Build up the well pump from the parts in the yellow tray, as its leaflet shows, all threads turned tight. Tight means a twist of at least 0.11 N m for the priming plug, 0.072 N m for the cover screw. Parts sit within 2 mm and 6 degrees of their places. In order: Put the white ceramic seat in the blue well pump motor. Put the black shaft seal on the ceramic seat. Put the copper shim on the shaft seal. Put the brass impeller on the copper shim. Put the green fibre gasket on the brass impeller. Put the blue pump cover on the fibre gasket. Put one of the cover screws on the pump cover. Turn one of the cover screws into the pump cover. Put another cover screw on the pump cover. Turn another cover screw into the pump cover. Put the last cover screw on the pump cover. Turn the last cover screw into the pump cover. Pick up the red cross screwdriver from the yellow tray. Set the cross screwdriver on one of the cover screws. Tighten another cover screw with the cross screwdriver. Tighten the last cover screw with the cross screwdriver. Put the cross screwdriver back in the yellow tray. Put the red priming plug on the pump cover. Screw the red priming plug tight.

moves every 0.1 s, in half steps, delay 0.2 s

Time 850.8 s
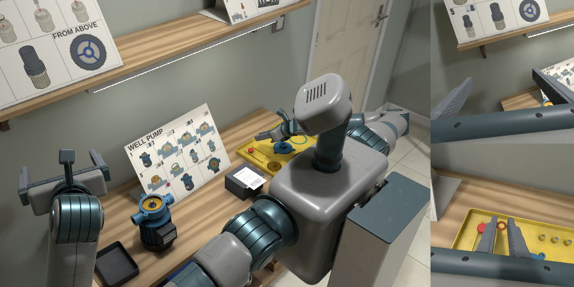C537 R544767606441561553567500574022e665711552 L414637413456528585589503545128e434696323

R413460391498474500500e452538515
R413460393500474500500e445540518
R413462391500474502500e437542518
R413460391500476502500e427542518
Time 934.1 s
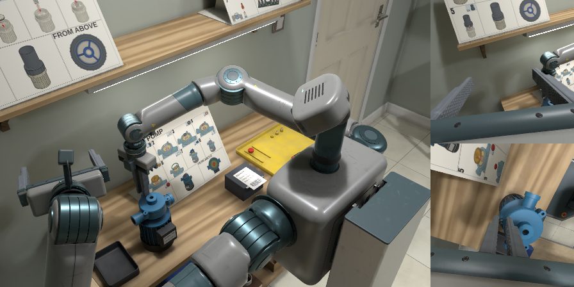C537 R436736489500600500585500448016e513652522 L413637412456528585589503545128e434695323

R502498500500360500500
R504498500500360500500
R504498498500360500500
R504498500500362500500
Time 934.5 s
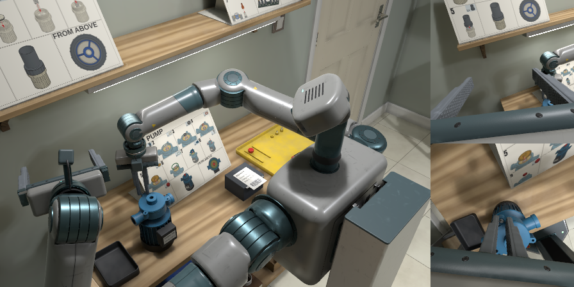C537 R436736489500600500597500525016e513656523 L413637412456528585589503545128e434695323

R504498500500362500500
R504498500500362500500
R502498500498360500500
R502498500498360500500
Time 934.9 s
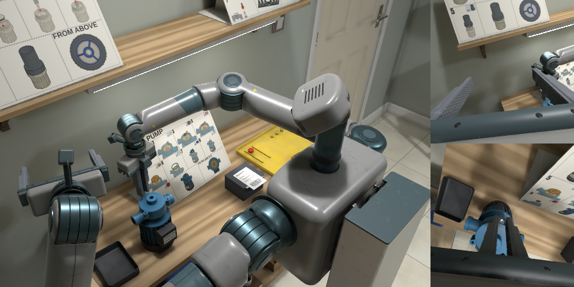C537 R436736488501600500548499588016e513659524 L413637412456528585589503545128e434695323

R504498500500360500500
R504498500500360500500
R504498500500360500500
R502498500500362500500
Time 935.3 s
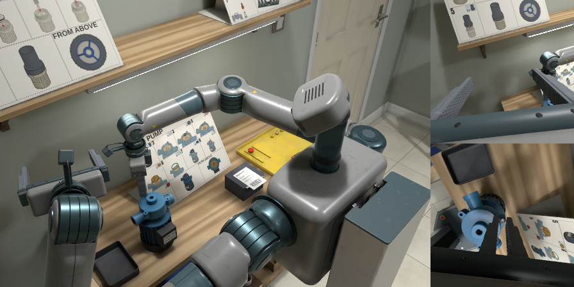C537 R436736488500600500469500595016e513662525 L413637412456528585589503545128e434695323

R502498500500362500500
R504498500500360500500
R504498500500360500500
R504498500500360500500
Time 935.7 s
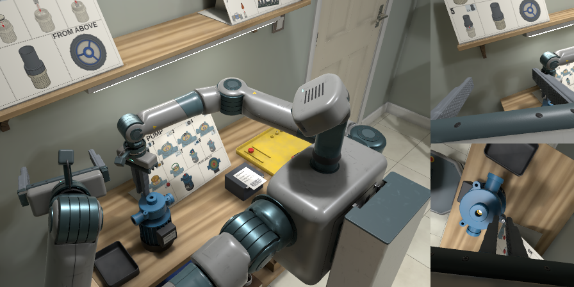C537 R436736488500600500409500542016e513664525 L413637412456528585589503545128e434695323

R504498500500362500500
R504498500500362500500
R502498500500360500500
R502498500500360500500
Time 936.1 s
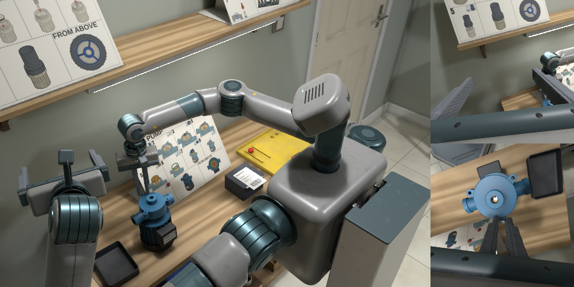C537 R436736488500600500407500462016e513666526 L413637412456528585589503545128e434695323

R504498500500360500500
R504500500500360500500
R504500500500368500500
R502500500500406500500
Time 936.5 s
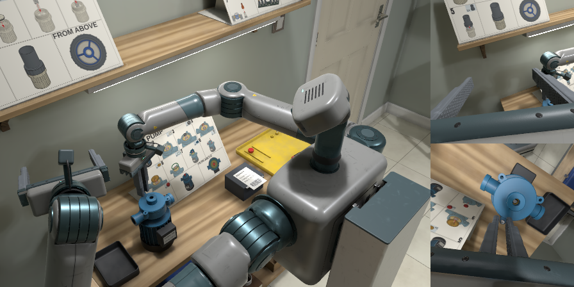C537 R436736489500600500465500406016e513667526 L413637412456528585589503545128e434695323

hold
hold
hold
R504498500
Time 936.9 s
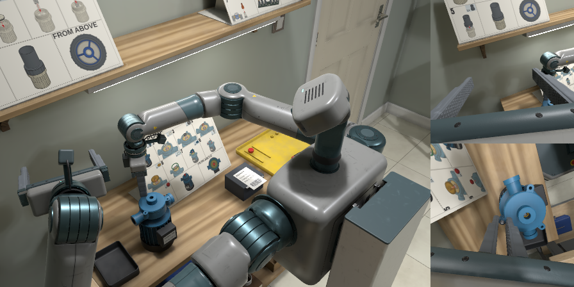C537 R436736489500600500524500403016e513668526 L413637412456528585589503545128e434695323

hold
R504498500500500500485
hold
hold
hold
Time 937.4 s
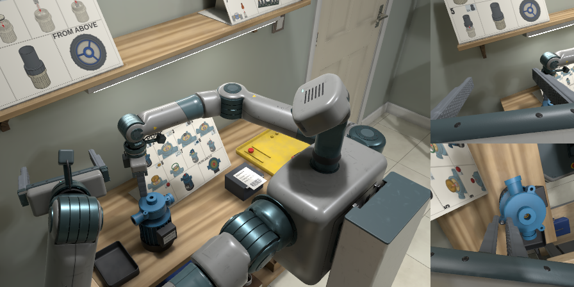C537 R436736489500600500525500403008e513668526 L413637412456528585589503545128e434695323

R504498500500524500500
R504498500500568500500
R504498500500606500500
R504498500500628500500
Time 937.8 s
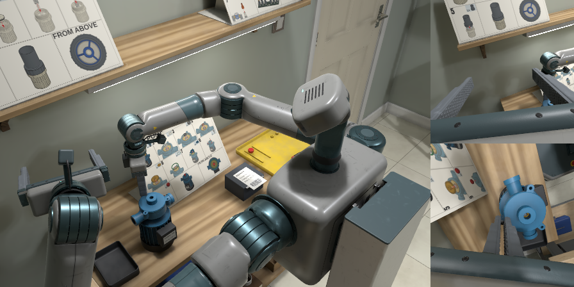C537 R436736489500600500518500402008e513668526 L413637412456528585589503545128e434695323

R504498500500636500500
R504498502500640500500
R504498502500640500500
R504498502500640500500
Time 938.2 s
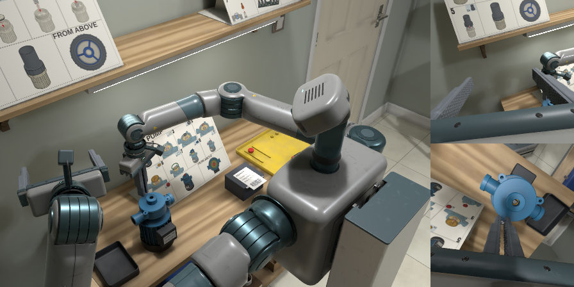C537 R436736488500600500448500415008e513668526 L413637412456528585589503545128e434695323

R504498502502640500500e496486490
R506498504502640500500
R506498504502640500500
R506498504500640500500
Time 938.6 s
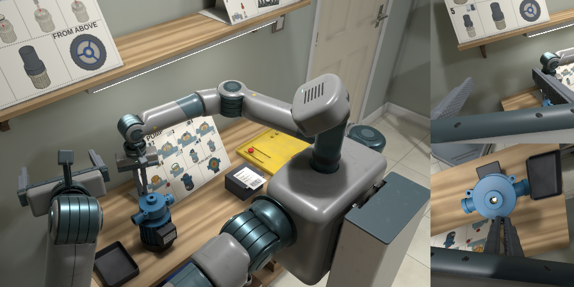C537 R435736488500600500402500481008e513666526 L413637412456528585589503545128e434695323

R508498504500640498500
R508498504500638498500
R508498504500638498500
R510498502500640498500
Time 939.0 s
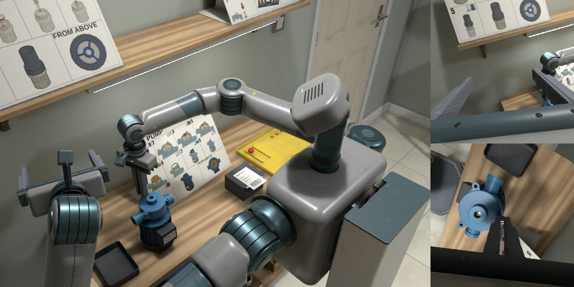C537 R435736488499600500419500559008e513664526 L413637412456528585589503545128e434695323

R510498502500640498500
R510498502500640498500
R510498502500640498500
R512498500500640498500
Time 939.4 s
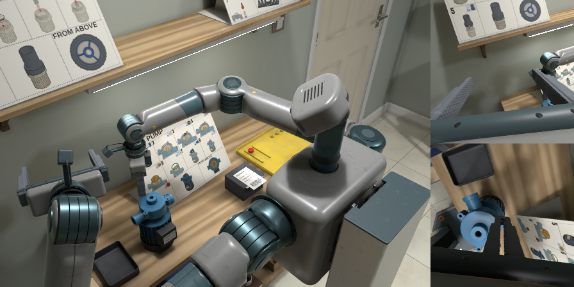C537 R435736488499600500487500599008e513662526 L413637412456528585589503545128e434695323

R512498500500638498500e492482484
R510498500500638496500
R510498498500638496500
R510498498500640498500
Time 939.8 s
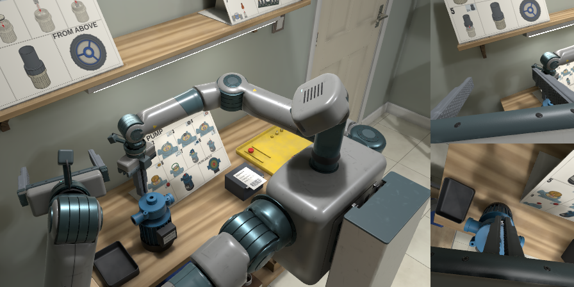C537 R435736489499600500564501577008e513659525 L413637413456528585589503545128e434695323

R510498498500640498500
R508498498498640498500
R508498496498638498500
R508498496500638500500
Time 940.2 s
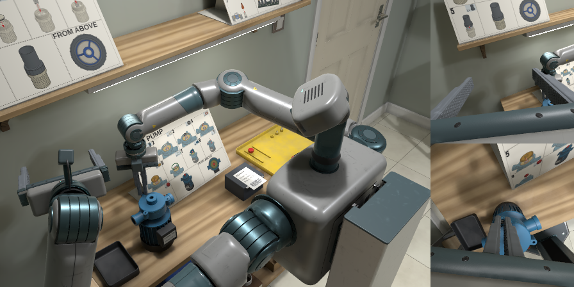C537 R435736489499600500600500505008e513656524 L413637413456528585589503545128e434695323

R506498496500614500500
R506498498500572500500
hold
hold
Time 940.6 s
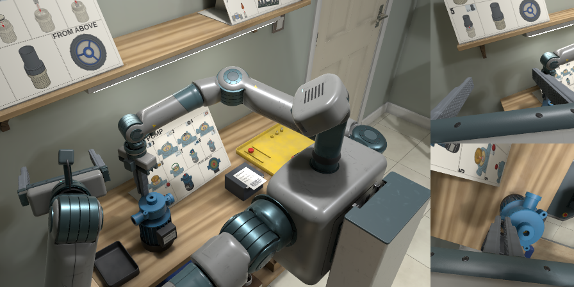C537 R436736489500600500577500436008e513652522 L413637412456528585589503545128e434695323

hold
hold
R504498498500500498510
R504498498500500498507
R504496498
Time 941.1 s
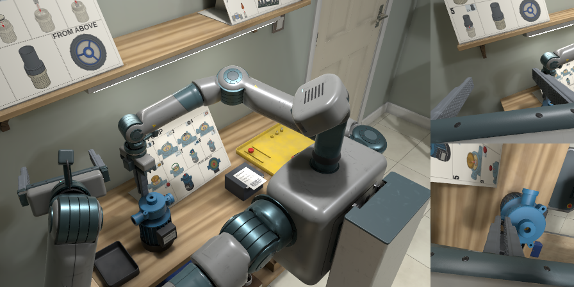C537 R436736489500600500572500430008e513652522 L413637412456528585589503545128e434695323

hold
R504498500500492500500
R504496500500456502500
R504496500498416500500
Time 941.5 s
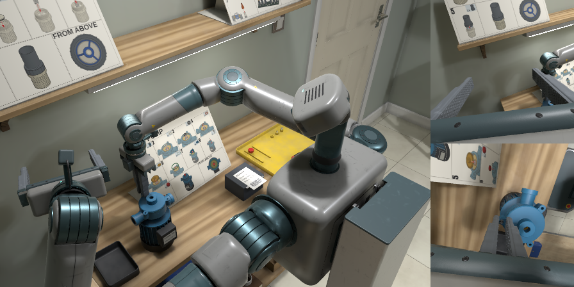C537 R436736488501600500572500430015e513652521 L413637412456528585589503545128e434695323

R504494500498386500500
R502496500500372500500
R502496500500368502500
R504498500500368500500
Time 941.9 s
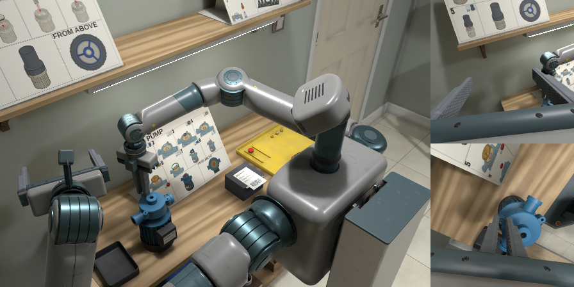C537 R436736488500600500593499463015e513654523 L413637412456528585589503545128e434695323

R504498500500368500500
R504498502500368500500
R502498500500368500500
R504500500500368500500
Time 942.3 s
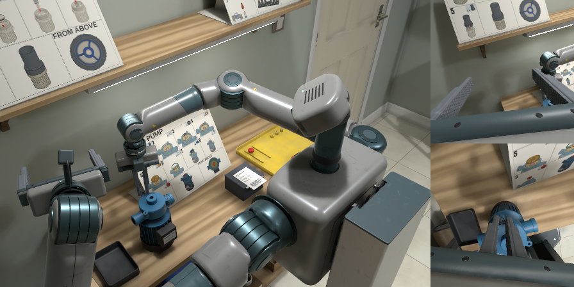C537 R436736488501600500592499538015e513657524 L413637412456528585589503545128e434695323

R504498500500368500500
R502498500500366502500
R504500500500366500500
R504502500500374500500
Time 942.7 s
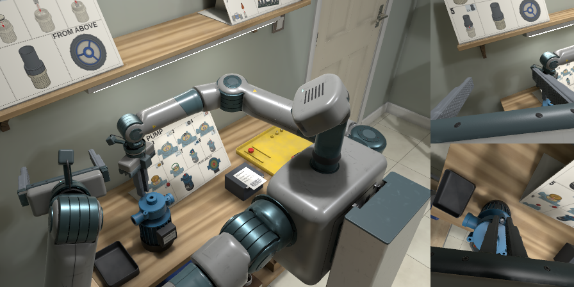C537 R436736488501600500539500592015e513660524 L413637412456528585589503545128e434695323

R504500500500412500500
R502498500498454500500
R502498500
R502498500500496500500
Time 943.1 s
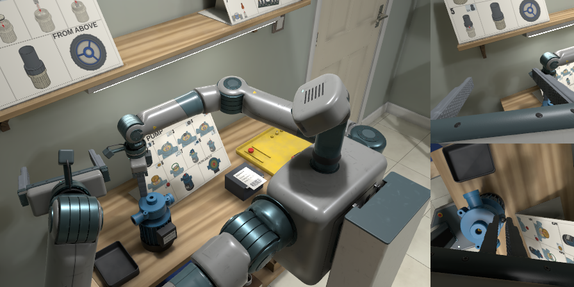C537 R436736488500600500469500595015e513662525 L413637412456528585589503545128e434695323

hold
hold
R504498500500500500485
hold
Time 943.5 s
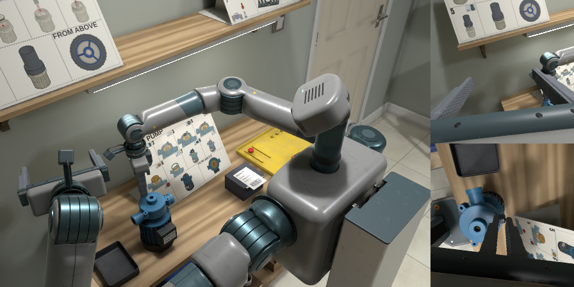C537 R436736488500600500462500593015e513663525 L413637412456528585589503545128e434695323

hold
hold
R504498500500524500500
R504498500500564500500
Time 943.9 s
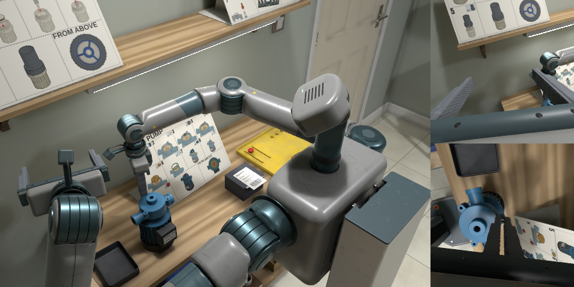C537 R436736489500600500462500593008e513663525 L413637412456528585589503545128e434695323

R504498500500602500500
R504498500500624502500
R504498500500630502500
R504498500500632500500
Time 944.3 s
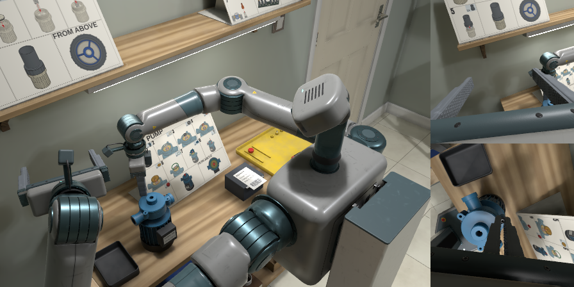C537 R436736488501600500491500600008e513662525 L413637412456528585589503545128e434695323

R504498500500632500500e496482488
R504498502500634500500
R504498502502634500500
R506498502502634500500
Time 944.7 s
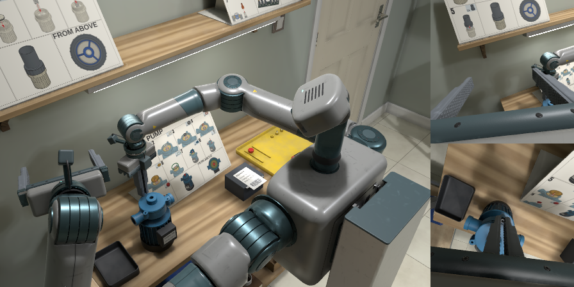C537 R436736488500600500563500578008e513660525 L413637412456528585589503545128e434695323

R506498502500634500500
R506498502500632498500
R506498502500632498500
R508498502500632498500
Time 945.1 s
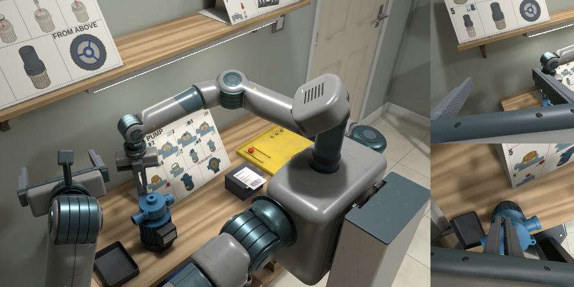C537 R435736488499600500599501511008e513656524 L413637412456528585589503545128e434695323

R508498502502610498500
R508498502502568498500
hold
R510498502500510498500
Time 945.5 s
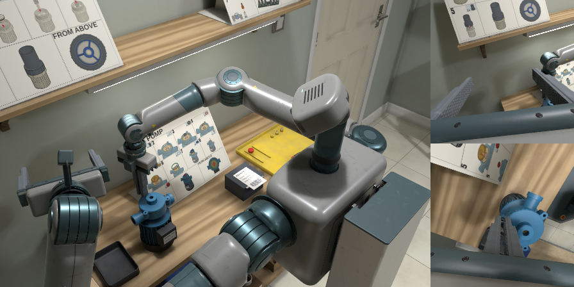C537 R435736488499600499580500440008e513653523 L413637412456528585589503545128e434695323

hold
hold
hold
R504498500500500500500
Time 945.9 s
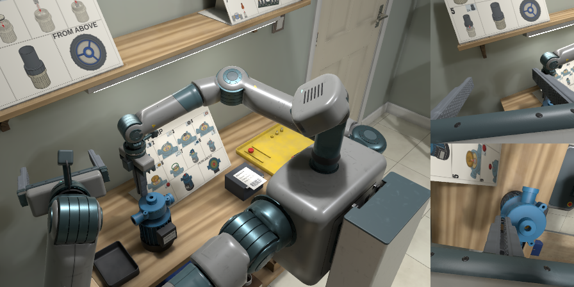C537 R435736488499600499571500429008e513652522 L413637412456528585589503545128e434695323

hold
hold
hold
hold
R504498500500500500500
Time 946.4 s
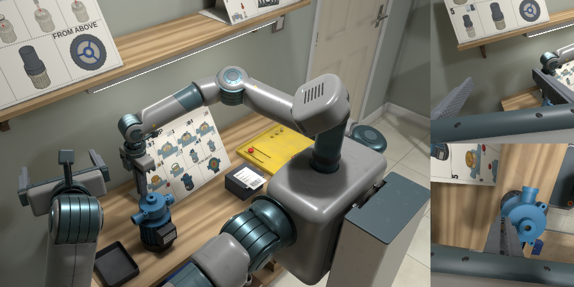C537 R435736488499600499570500429008e513652522 L413637412456528585589503545128e434695323

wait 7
R504498500500500500510
R504498500500500500508
hold
hold
hold
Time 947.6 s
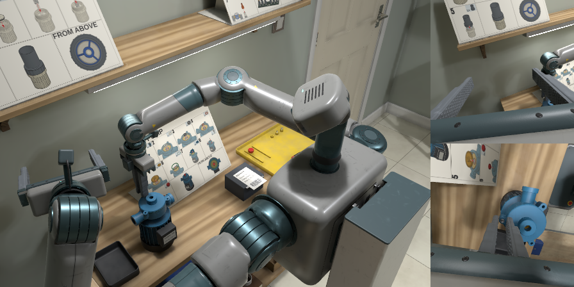C537 R435736488499600499570500429016e513652522 L413637412456528585589503545128e434695323

hold
R506480502502498498500
R512464506502496498500
R529454523502490498500
R549458546500484500500
R570474572500478500500
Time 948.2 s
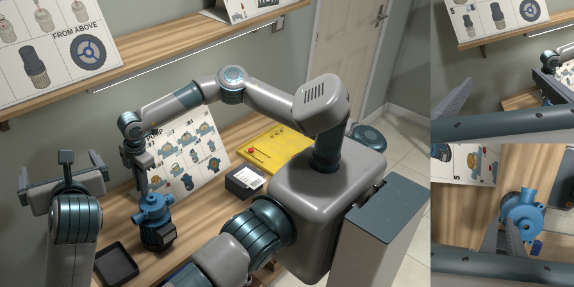C537 R436733489500600500571500430016e513651522 L413637412456528585589503545128e434695323

R587492589500474500505
R595508597500470500500
R597518599500468500500
R597524597500466500500
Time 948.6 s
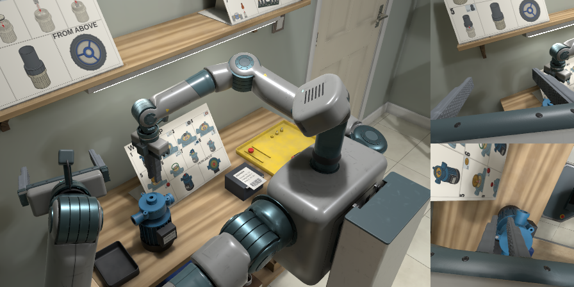C537 R447729501500600500580500440021e522646533 L413637413456528585589503545128e434695323

R595526597500464498500
R595528597502464498500
R595528599502462498500
R597530597500462500500
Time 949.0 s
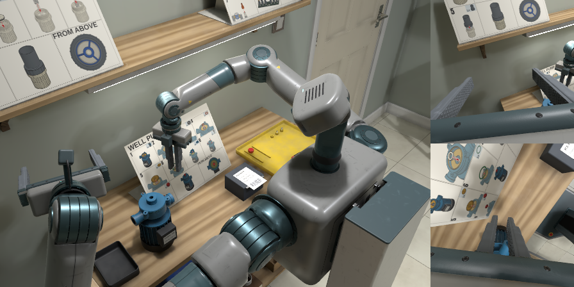C537 R463734518499600500590501457021e538647550 L413637412456528585589503545128e434695323

R597528599500460500500
R597528597500460500500
R597528599502460498500
R595530597502460498500e599520543
